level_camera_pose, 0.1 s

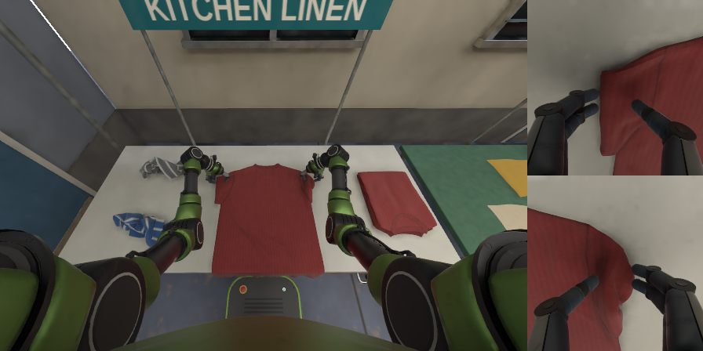R 257 808 543, 0 99 12, 100 0 -1, 45, tips 0 -32 145, 12 31 146, -12 30 146. L -243 807 532, -1 99 11, 100 0 2, 45, tips 0 31 145, 12 -31 146, -12 -31 146. Base. Head 0 55. Camera 1632, 0 82 57, 100 0 0
R564702386500599512600500499045t500500500i500500500m500500500 L439702383499599511600500502045t500500500i500500500m500500500 B500500500 E500500

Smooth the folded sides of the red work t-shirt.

R564707385500600507600500501045t500499500m500501500 L440707383500600507600500501045i500499500 E500499
